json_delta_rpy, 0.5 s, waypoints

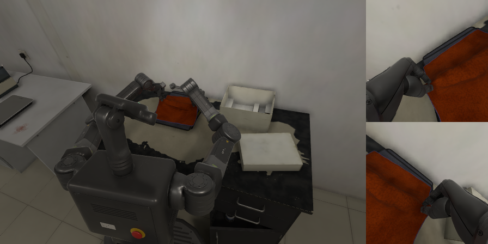R 707 -79 94, 2 4 -100, 99 -13 1, 0, tips 15 37 126, 17 52 126, 6 44 69, -10 41 61, -22 40 55. L 733 127 96, 2 -6 -100, -99 13 -2, 0, tips 15 -36 125, 16 -53 126, 6 -44 69, -10 -41 61, -22 -40 55. Base. Camera -209 -303 870, 68 23 -70, 22 -97 -10

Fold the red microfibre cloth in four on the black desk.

{"right": {"position": {"x": -0.3, "y": -0.7, "z": 9.7}, "rotation": {"roll": 0.0, "pitch": 0.1, "yaw": 0.0}, "thumb": {"thumb_x": 0.0, "thumb_y": 9.9, "thumb_z": -3.0}, "index": {"index_x": 1.0, "index_y": -6.1, "index_z": -2.0}, "middle": {"middle_x": 0.0, "middle_y": 0.0, "middle_z": 2.5}, "ring": {"ring_x": 0.0, "ring_y": 0.0, "ring_z": 2.7}, "little": {"little_x": 0.5, "little_y": -0.5, "little_z": 1.7}}, "left": {"position": {"x": 0.1, "y": 0.2, "z": 10.4}, "rotation": {"roll": 0.0, "pitch": 0.1, "yaw": 0.0}, "thumb": {"thumb_x": 1.3, "thumb_y": -9.0, "thumb_z": -2.1}, "index": {"index_x": 1.3, "index_y": 7.0, "index_z": -2.3}, "middle": {"middle_x": 0.0, "middle_y": 0.0, "middle_z": 2.5}, "ring": {"ring_x": 0.2, "ring_y": 0.1, "ring_z": 2.3}, "little": {"little_x": 1.1, "little_y": 0.3, "little_z": 1.7}}}
